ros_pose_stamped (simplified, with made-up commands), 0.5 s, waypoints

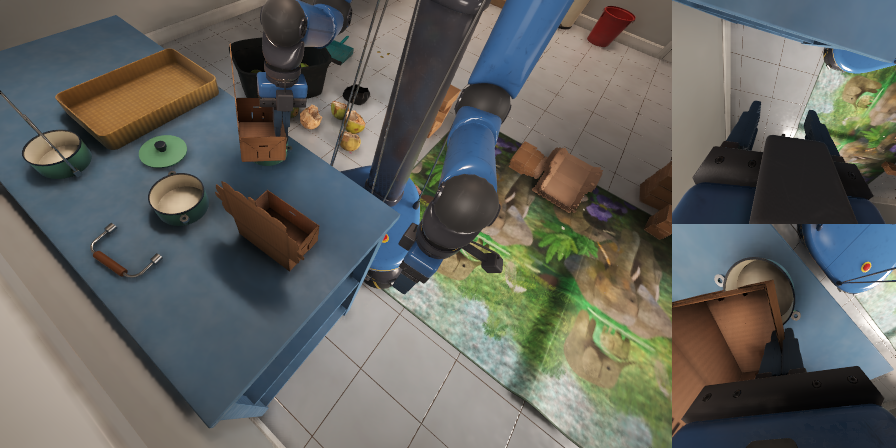R 396 -106 105, 10 0 -99, -80 60 -8, 5. L 470 312 74, 0 -1 -100, -100 -7 0, 64. Base. Camera 768 309 593, -46 -27 -85, -64 76 10
right_pose: {position: {x: 0.3959, y: -0.1063, z: 0.1047}, orientation: {x: -0.448, y: 0.893, z: -0.023, w: 0.046}}
right_gripper: {position: 0.0053}
left_pose: {position: {x: 0.4696, y: 0.3119, z: 0.0738}, orientation: {x: 0.731, y: -0.682, z: 0.001, w: 0.002}}
left_gripper: {position: 0.0638}
base: {forward: 0.0000, left: 0.0000, turn_left: 0.000}

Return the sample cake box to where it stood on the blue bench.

right_pose: {position: {x: 0.3795, y: 0.0337, z: 0.1040}, orientation: {x: -0.680, y: 0.732, z: -0.030, w: 0.037}}
right_gripper: {position: 0.0059}
left_pose: {position: {x: 0.4695, y: 0.3120, z: 0.0738}, orientation: {x: 0.731, y: -0.682, z: 0.002, w: 0.002}}
base: {forward: -0.0002, left: 0.0002, turn_left: 0.000}
